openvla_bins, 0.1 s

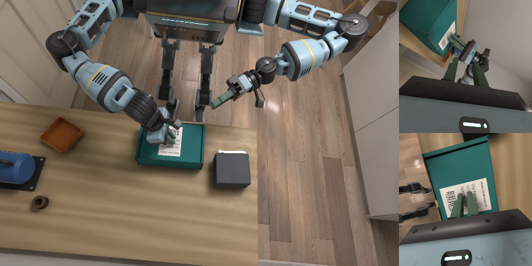R -97 22 845, 32 44 84, -7 90 -44, 10. L 51 -94 802, -83 56 -9, 5 -10 -99, 33. Base. Camera 888, 8 -40 -92

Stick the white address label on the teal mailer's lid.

127 128 129 128 128 128 23 129 128 127 129 128 128 139 128 128 128
